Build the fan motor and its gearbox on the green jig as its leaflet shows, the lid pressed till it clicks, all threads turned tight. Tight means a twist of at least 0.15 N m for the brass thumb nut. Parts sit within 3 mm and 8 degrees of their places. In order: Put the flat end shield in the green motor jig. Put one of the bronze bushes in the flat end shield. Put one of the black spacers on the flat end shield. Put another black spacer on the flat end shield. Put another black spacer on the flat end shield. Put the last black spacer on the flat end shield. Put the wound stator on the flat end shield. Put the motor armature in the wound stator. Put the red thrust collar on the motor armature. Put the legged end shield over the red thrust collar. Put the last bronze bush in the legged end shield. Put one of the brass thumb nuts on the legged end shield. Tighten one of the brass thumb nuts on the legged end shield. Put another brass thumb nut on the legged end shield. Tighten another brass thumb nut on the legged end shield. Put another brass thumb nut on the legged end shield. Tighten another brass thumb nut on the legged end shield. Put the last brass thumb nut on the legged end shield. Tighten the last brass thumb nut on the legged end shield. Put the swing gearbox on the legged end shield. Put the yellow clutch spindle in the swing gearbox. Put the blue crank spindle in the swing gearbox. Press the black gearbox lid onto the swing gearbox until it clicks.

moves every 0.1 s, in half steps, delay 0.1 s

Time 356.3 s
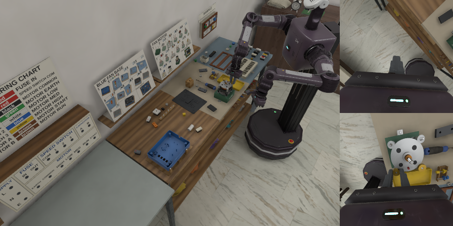C549 R597828602499600501442499581019e628735666 L610805508481598491495508600000e691730490

R502500503497608500500
R501500504499586498500
R501500504500544500500
hold
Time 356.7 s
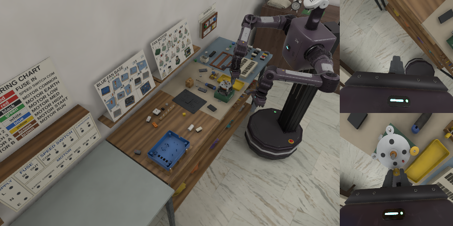C549 R597828602500600500498500600019e627739667 L610805509481598491495508600000e691730490

hold
R501500504500498500510
hold
hold
hold
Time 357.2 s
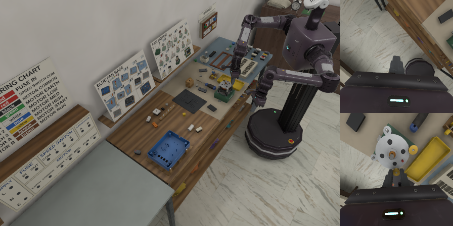C549 R596828602500600500499500600028e627739667 L610805509481598491495508600000e691730490

R504500502
hold
R503498500500494500500
R503498500500460500500
